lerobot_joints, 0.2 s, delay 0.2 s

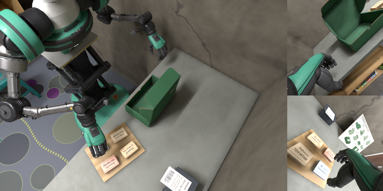R joints 20 44 -24 118 12 -94 41, 470 -302 906, -8 -26 -96, 96 -27 -1, 65, tips 14 7 125, 21 87 125, 4 86 125, -12 87 122, -27 90 109. L joints -19 19 19 136 34 -75 -9, 370 296 890, 7 -1 -100, -98 19 -7, 52, tips 15 -13 124, 21 -80 125, 4 -80 125, -12 -81 121, -27 -82 109. Torso joints 298. Base. Camera 754 -345 1755, -28 38 -88, 80 61 1
{"right_j1.pos": 19.8, "right_j2.pos": 44.0, "right_j3.pos": -24.0, "right_j4.pos": 118.1, "right_j5.pos": 11.7, "right_j6.pos": -93.5, "right_j7.pos": 40.8, "right_grip.pos": 67, "right_thumb_x.pos": 14.4, "right_thumb_y.pos": 6.9, "right_thumb_z.pos": 124.8, "right_index_x.pos": 20.9, "right_index_y.pos": 86.7, "right_index_z.pos": 125.5, "right_middle_x.pos": 4.3, "right_middle_y.pos": 86.4, "right_middle_z.pos": 125.4, "right_ring_x.pos": -12.0, "right_ring_y.pos": 87.2, "right_ring_z.pos": 121.5, "right_little_x.pos": -27.4, "right_little_y.pos": 89.7, "right_little_z.pos": 108.7, "left_j1.pos": -18.9, "left_j2.pos": 19.2, "left_j3.pos": 19.1, "left_j4.pos": 136.0, "left_j5.pos": 33.6, "left_j6.pos": -75.3, "left_j7.pos": -8.7, "left_grip.pos": 54, "left_thumb_x.pos": 15.1, "left_thumb_y.pos": -13.1, "left_thumb_z.pos": 124.2, "left_index_x.pos": 20.6, "left_index_y.pos": -79.8, "left_index_z.pos": 125.3, "left_middle_x.pos": 3.8, "left_middle_y.pos": -80.1, "left_middle_z.pos": 125.4, "left_ring_x.pos": -12.5, "left_ring_y.pos": -80.5, "left_ring_z.pos": 121.3, "left_little_x.pos": -27.3, "left_little_y.pos": -82.4, "left_little_z.pos": 109.3, "t1.pos": 298.5, "forward.pos": 0.0, "left.pos": 0.0, "turn_left.pos": 0.0}

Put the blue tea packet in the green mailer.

{"right_j1.pos": 16.1, "right_j2.pos": 43.2, "right_j3.pos": -25.8, "right_j4.pos": 114.2, "right_j5.pos": 8.1, "right_j6.pos": -87.0, "right_j7.pos": 42.7, "right_grip.pos": 68, "right_thumb_x.pos": 14.5, "right_thumb_y.pos": 6.6, "right_thumb_z.pos": 124.8, "right_index_x.pos": 20.9, "right_index_y.pos": 86.9, "right_index_z.pos": 125.5, "right_middle_x.pos": 4.3, "right_middle_y.pos": 86.6, "right_middle_z.pos": 125.4, "right_ring_x.pos": -12.1, "right_ring_y.pos": 87.0, "right_ring_z.pos": 121.5, "right_little_x.pos": -27.4, "right_little_y.pos": 89.7, "right_little_z.pos": 108.7, "left_j1.pos": -18.9, "left_j2.pos": 19.2, "left_j3.pos": 19.1, "left_j4.pos": 135.9, "left_j5.pos": 33.6, "left_j6.pos": -75.3, "left_j7.pos": -8.7, "left_grip.pos": 54, "left_thumb_x.pos": 15.4, "left_thumb_y.pos": -13.4, "left_thumb_z.pos": 124.1, "left_index_x.pos": 20.6, "left_index_y.pos": -80.0, "left_index_z.pos": 125.3, "left_middle_x.pos": 3.8, "left_middle_y.pos": -79.5, "left_middle_z.pos": 125.4, "left_ring_x.pos": -12.4, "left_ring_y.pos": -80.3, "left_ring_z.pos": 121.4, "left_little_x.pos": -27.4, "left_little_y.pos": -82.6, "left_little_z.pos": 109.3, "t1.pos": 298.5, "forward.pos": 0.0, "left.pos": -0.1, "turn_left.pos": 0.0}
